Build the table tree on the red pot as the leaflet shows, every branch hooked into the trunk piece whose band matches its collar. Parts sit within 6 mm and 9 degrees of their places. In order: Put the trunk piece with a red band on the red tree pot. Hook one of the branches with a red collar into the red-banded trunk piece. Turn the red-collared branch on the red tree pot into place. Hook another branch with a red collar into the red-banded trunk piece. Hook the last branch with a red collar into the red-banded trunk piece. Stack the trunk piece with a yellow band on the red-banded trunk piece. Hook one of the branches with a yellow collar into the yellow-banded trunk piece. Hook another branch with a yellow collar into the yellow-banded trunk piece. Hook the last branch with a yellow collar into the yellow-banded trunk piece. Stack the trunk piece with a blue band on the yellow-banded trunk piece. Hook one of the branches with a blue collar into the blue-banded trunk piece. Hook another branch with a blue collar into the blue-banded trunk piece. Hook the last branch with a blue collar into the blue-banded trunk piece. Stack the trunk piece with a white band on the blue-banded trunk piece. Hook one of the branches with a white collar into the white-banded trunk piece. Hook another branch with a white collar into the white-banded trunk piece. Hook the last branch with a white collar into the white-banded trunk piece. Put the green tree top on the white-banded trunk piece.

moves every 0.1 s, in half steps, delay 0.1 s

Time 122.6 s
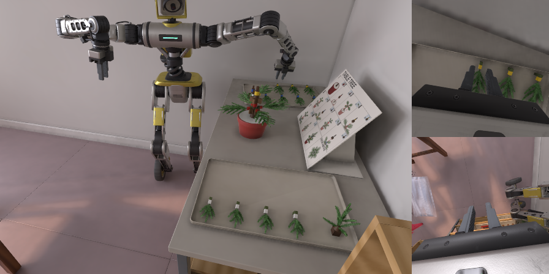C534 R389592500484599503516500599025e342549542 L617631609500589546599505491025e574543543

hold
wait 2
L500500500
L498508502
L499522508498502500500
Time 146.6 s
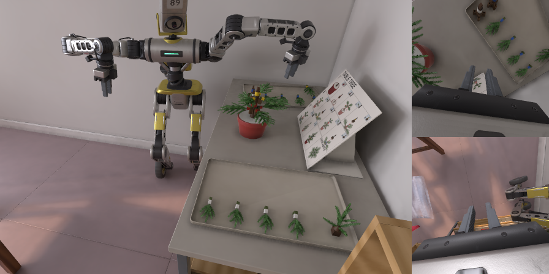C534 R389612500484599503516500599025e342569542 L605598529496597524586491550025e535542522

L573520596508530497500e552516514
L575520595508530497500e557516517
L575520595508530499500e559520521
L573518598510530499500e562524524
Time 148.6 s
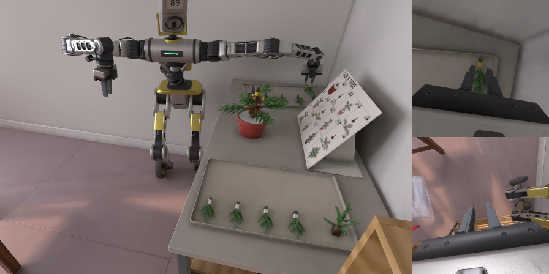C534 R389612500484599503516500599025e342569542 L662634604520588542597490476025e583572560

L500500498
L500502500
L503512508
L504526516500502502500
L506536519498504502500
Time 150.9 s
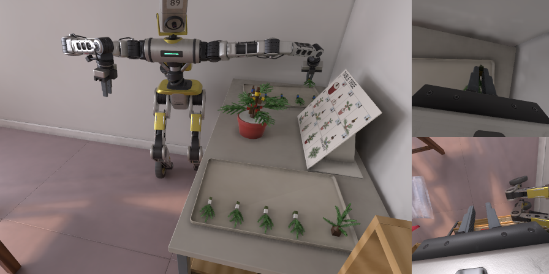C534 R389612500483599503516500599025e342569542 L662624606520590539595493469008e582568559

L446406440498532514500e456420441
L435422430498536516500
L425442419498538516500
L420458413498538514500
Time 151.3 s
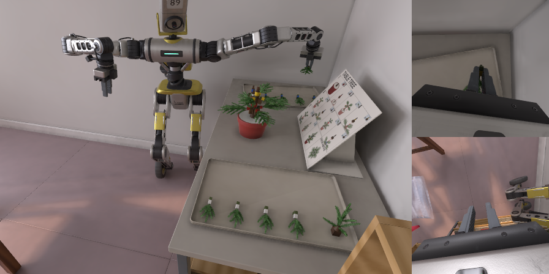C534 R389612500483599503516500599025e342569542 L649605593520592533584501446008e570551545

L418468410496540515500
L416476406496540515500e413448449
L414480406496540515500e410452455
L414480406498540512500e406460459
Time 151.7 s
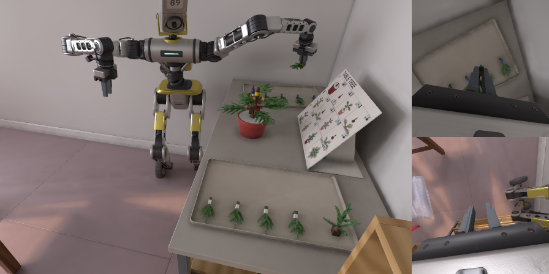C534 R389612500483599503516500599025e342569542 L631598574520595525565506424008e551540533

L416478406498540512500
L415480404497540510500e405466480
L415480404495540511500e403456500
L414478406495542509500e406450518
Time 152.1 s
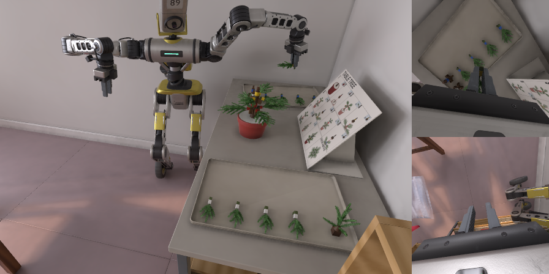C534 R389612500483599503516500599025e342569542 L612593554519597517538509408008e529532529

L416476408497542508500e411454527
L416476406497540506500e417462531
L416478406495540507500e423470532
L416478408495542505500e432478533
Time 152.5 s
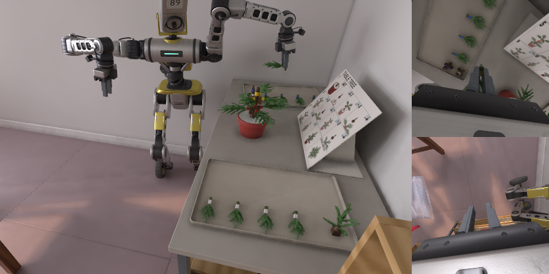C534 R389612500483599503516500599025e342569542 L594588534518598509508507401008e511523535

L416476408495542505500e440482532
L416476406495540505500e447486531
L416478406494540503500e455490528
L416480406496540502500e461494525
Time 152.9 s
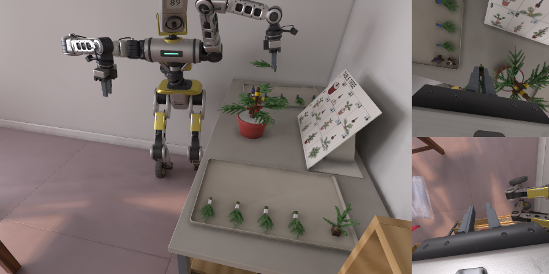C534 R389612500483599503516500599025e342569542 L575583514516599500477504403008e498521542

L416484406496540501500e466500514
L418496408494536501500e468506504
L425514415494526501500e473514491
L438534427496518501500e478518483
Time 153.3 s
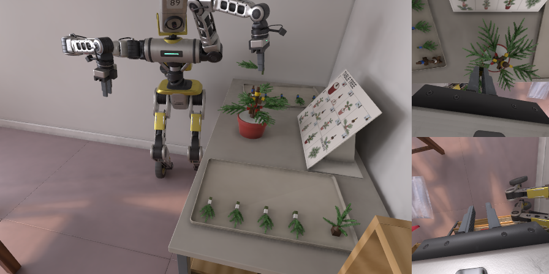C534 R389612500483599503516500599025e342569542 L556581494515599493451501413008e491522543

L459552449498510500500e485520478
L478562471498506500500e493518479
L492558487e498514482
L499544494500500500500e500508486
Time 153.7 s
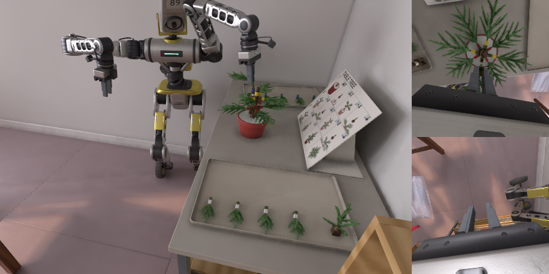C534 R389612500483599503516500599025e342569542 L548593485514599490445500417008e489526539

L502524500
hold
hold
hold
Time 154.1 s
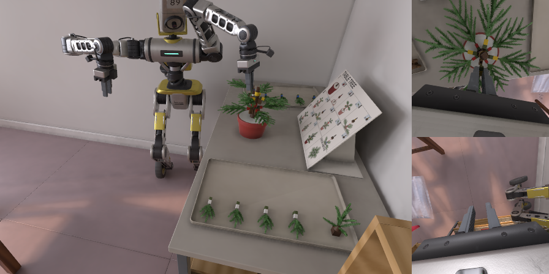C534 R389612500484599503516500599025e342569542 L548597485514598491445500416008e489526538

L502500498500500502500
L504500498502500504500
L506502497505500505500
L506504497505500505500
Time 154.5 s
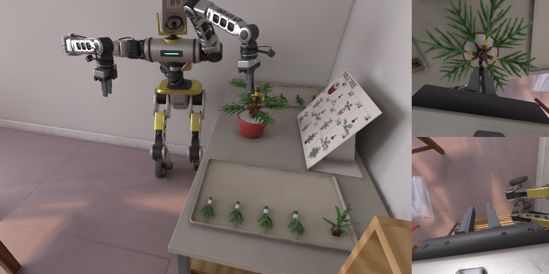C534 R389612500484599503516500599025e342569542 L549597484512599492445500416008e491526536

L504506498503500506500
L502510500
L500512500
L500512500
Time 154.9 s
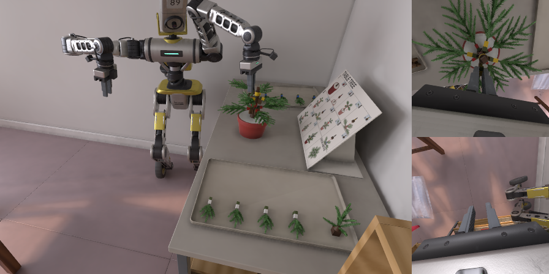C534 R389612500484599503516500599025e342569542 L550599484510599494445500416008e493527535

L500510500
L498512500
L498512500
L500512500e504498501
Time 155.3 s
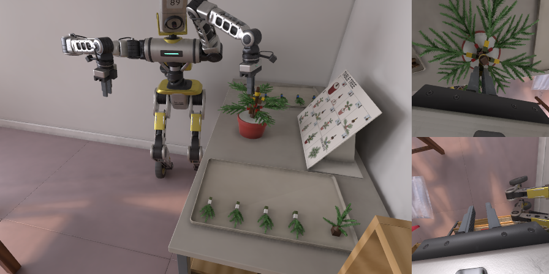C534 R389612500484599503516500599025e342569542 L549601484510599494445500416008e493527535

L500510500
L500510500
L498510500
hold
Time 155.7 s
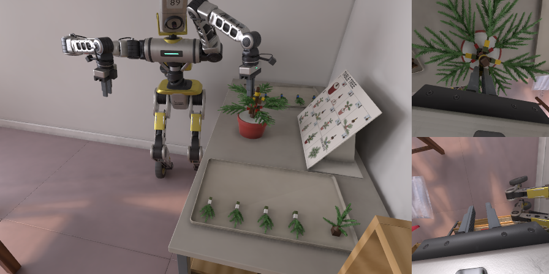C534 R389612500484599503516500599025e342569542 L549604484510599494445500416008e494527534

hold
hold
L500500500500500500517
hold
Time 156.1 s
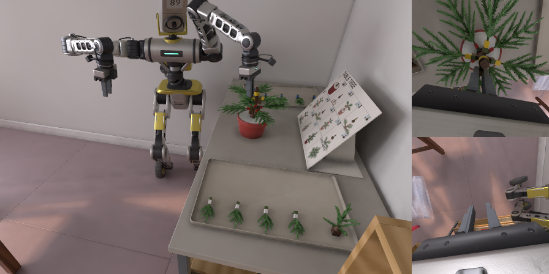C534 R389612500484599503516500599025e342569542 L549604484510599494445500416025e493527534

hold
hold
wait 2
L498484500
L496464502
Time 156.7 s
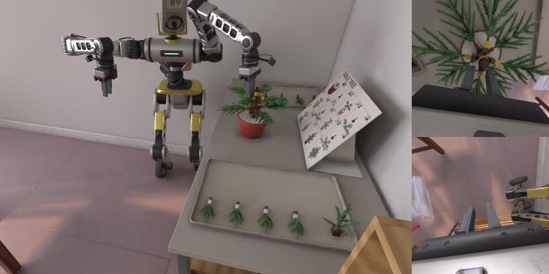C534 R389612500483599503516500599025e342569542 L549603484510599494445500416025e493527535

L496446502
L494438503
L494448503e501486520
L496466502
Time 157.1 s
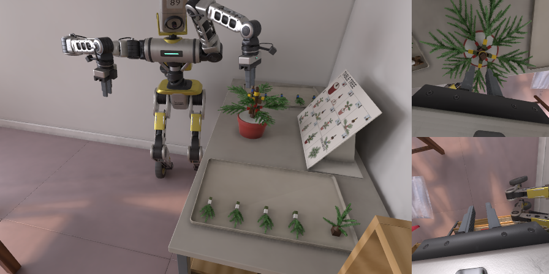C534 R389612500484599503516500599025e342569542 L548591485510599493445500416025e492524539

L500484502
hold
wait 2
R500498500 L500498500
R500490500e500490500 L500488500e500490498
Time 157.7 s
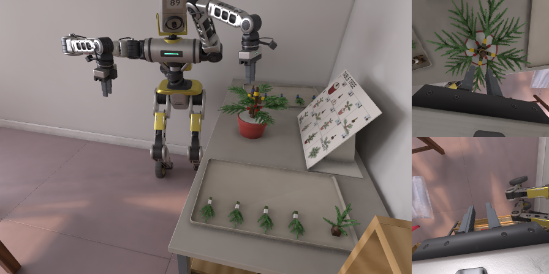C534 R389612500484599503516500599025e342569542 L548589485510599494445500416025e492524539

R500476500e500476500 L500476500e500476498
R500464500e500464500 L500466500e500464500
R500456500e500460500 L500458500e500460500
R500448500e502456500 L500446500e500456502
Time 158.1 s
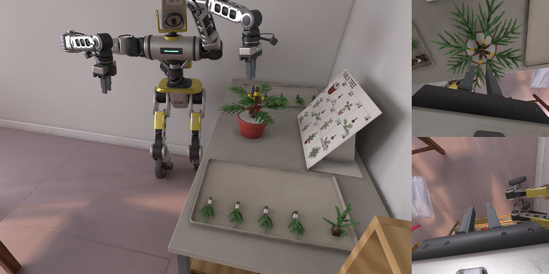C534 R389607500484599503516500599025e342564542 L548584485510599494445500416025e492519539

R500452500e500456500 L500450500e500456502
R500456502e500456500 L500456500e500458500
R500458500e500458500 L500460500e500458500
R500458500e500458500 L500458500e500458500
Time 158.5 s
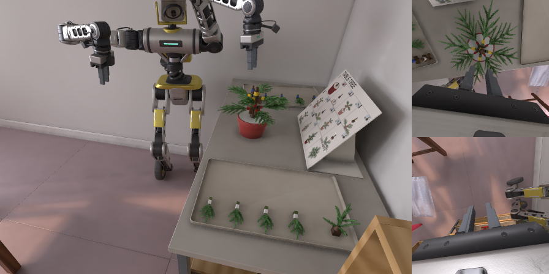C534 R389596500484599503516500599025e343555542 L548573485510599493445500416025e492510540

R500462500e500458500 L500460500e500458500
R500462500e500458500 L500460500e500458500
R500458500e500458500 L500460500e500458500
R500458500e500460500 L500460500e500458500
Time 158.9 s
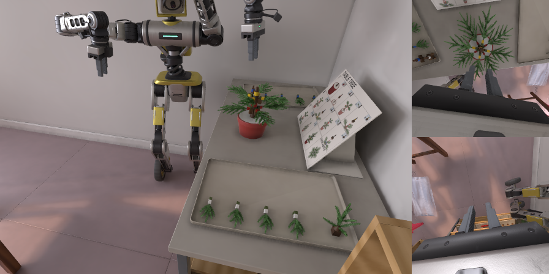C534 R389586500483599503516500599025e343543542 L548563485510599494445500416025e492499540

R500458500e500458500 L500458500e500458500
R500458500e500458500 L500458500e500458500
R500458500e500458500 L500458500e500458500
R500458500e500458500 L500458500e500458500
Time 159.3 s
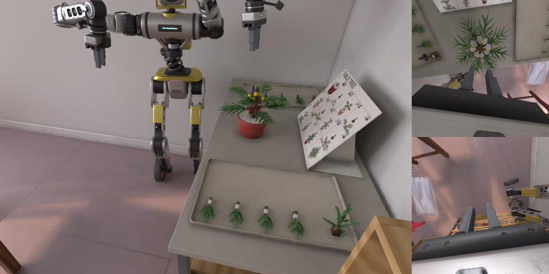C534 R389577500484599503516500599025e343534542 L548554485510599494445500416025e492489540

R500460500e500458500 L500460500e500458500
R500466500e498462500 L500466500e500460498
R500478500e498468500 L500476500e499466496
R500490500
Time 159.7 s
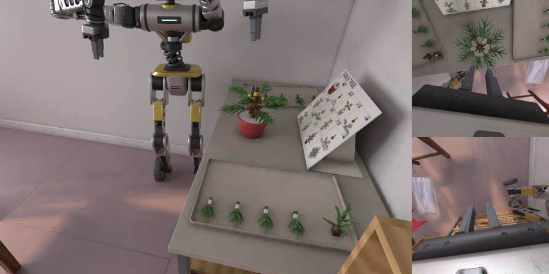C534 R389569500484599503516500599025e342526542 L548546485510599494445500416025e492481539

hold
hold
hold
hold
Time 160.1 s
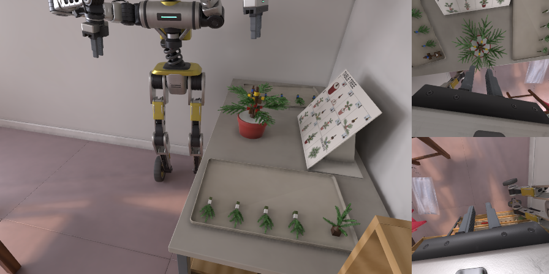C534 R389568500483599503516500599025e342525542 L548546485510599494445500416025e492481539

L504510516498496500500
L512522533498488500500
L524534547494466501500
L537542552488446503500
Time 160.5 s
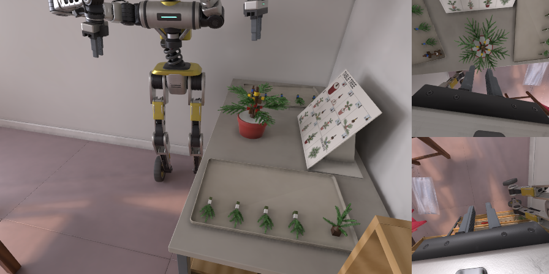C534 R389568500484599503516500599025e342525542 L551550491510599492456498410025e491480540

L542542545485434506500e507500495
L543534537485428506511e513502490
L544530529485428506500
L545528524485428508500
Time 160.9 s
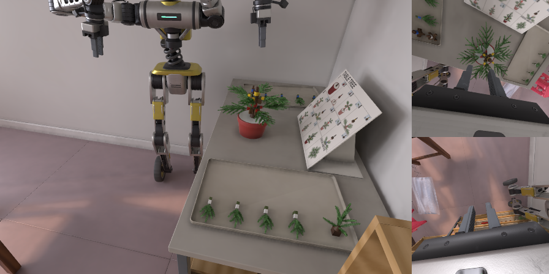C534 R390568500484599503516500599025e342525542 L559557498511599487500487401036e492480539

L547528524483428510500
L547528524483428510500
L547528522483428510500e536506483
L547528522483430512500
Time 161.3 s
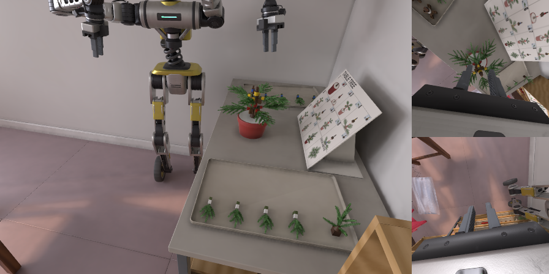C534 R389568500484599503516500599025e342525542 L569563504512597481552477418036e498482534

L547528524482430514500
L547528524482430514500
L545528524482430514500
L541528525482430516500e547506490
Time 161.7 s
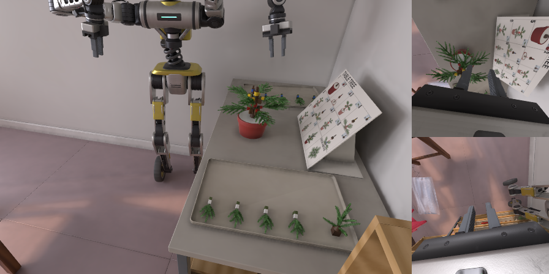C534 R389568500484599503516500599025e342525542 L581570509514595474591477465036e509485530

L538528527482430518500e550504496
L536528528482432520500
L530528530480432521500
L526528531480432521500
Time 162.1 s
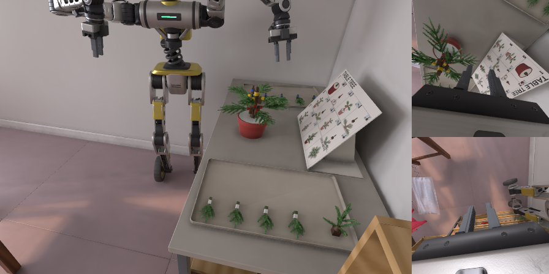C534 R389568500484599503516500599025e342525542 L588576514514594469599489512036e518485529

L519528536481432523500
L515528536481434525500e544500513
L509528539481434525500e545496519
L505528542479434525500
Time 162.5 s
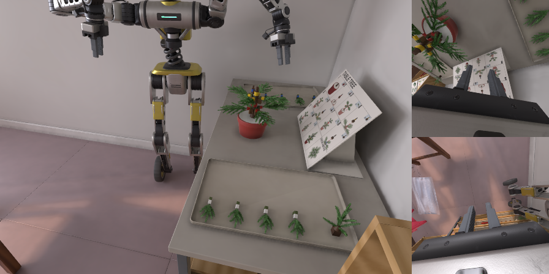C534 R389568500484599503516500599025e342525542 L592583523515591462576514564036e530486531

L500528544479434527500
L494528547479434529500
L488528548479436529500
L482528551480436531500
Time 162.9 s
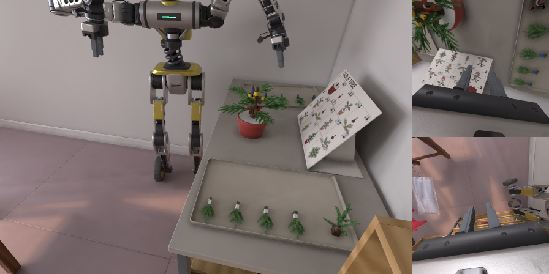C534 R389568500484599503516500599025e342525542 L591589533517588456532537587036e540486535

L478528553480436531500e549498540
L477528553480438531500
L473530556478438533500
L471530556478438535500
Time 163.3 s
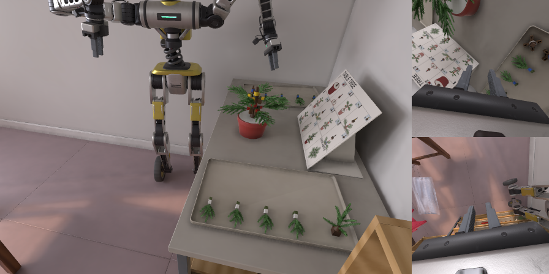C534 R389568500484599503516500599025e342525542 L587594543518586451485551585036e548486542

L469530556478438537500
L467530557478440537500e558538529
L465530557478442537500e562548526
L467528559478442537500e564550540
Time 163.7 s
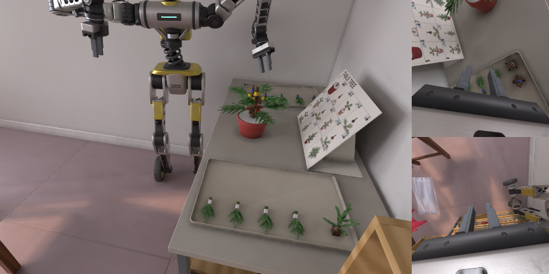C534 R389568500484599503516500599025e342525542 L579602557518582445432551553036e564494552

L467530557477442539500e563564536
L467532557477442541500e561574533
L471532556479442541500
L473534560479444541500
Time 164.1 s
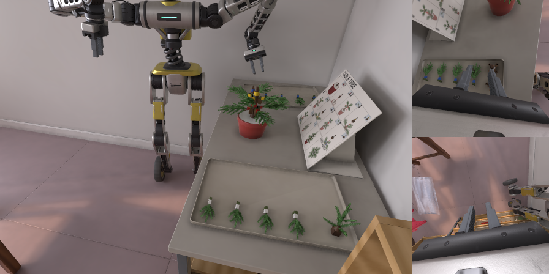C534 R389568500484599503516500599025e342525542 L572608570519578440405530509036e578509561

L474544568477446541500
L477552571479452539500
L487556558485468526500
L497554541494482513500
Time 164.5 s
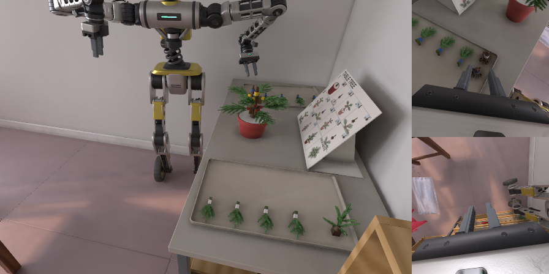C534 R390568500484599503516500599025e342525542 L568619584520574436404503473036e586530574

L502546518
L504536498500498502500
L503520494
hold
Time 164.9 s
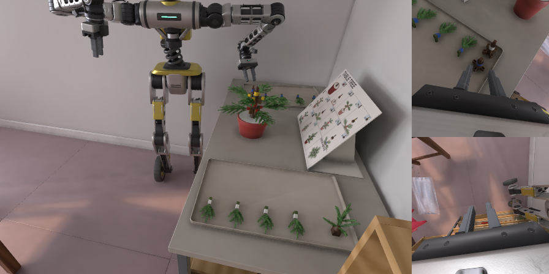C534 R389568500484599503516500599025e342525542 L569627586520574436405500470036e587537577

hold
L503510490
L508522481
L511532474
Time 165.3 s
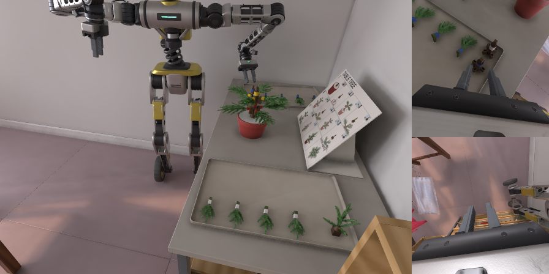C534 R389568500484599503516500599025e342525542 L570629584520574436405500470036e587537577

L510538468
L510538470
L509532473
L507524479502502500500
